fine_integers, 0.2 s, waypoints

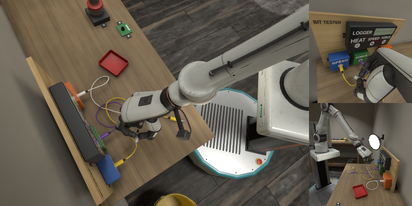R 598 296 101, -6 35 -93, 100 1 -6, 0, tips 25 53 154, 26 78 156, 10 64 89, -14 61 79, -31 59 72. Base. Camera 574 400 745, -1 -34 -94, -97 -21 9
59825,29593,10130,-19978,-20041,-3063,0,2512,5285,15433,2606,7818,15647,950,6351,8925,-1407,6084,7923,-3136,5912,7203,0,0,0

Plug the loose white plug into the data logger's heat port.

60810,29557,11407,-21733,-18697,-3534,17,2694,6868,14635,2905,6314,14746,946,6354,8917,-1424,6114,7884,-3026,5915,7245,-14,38,0
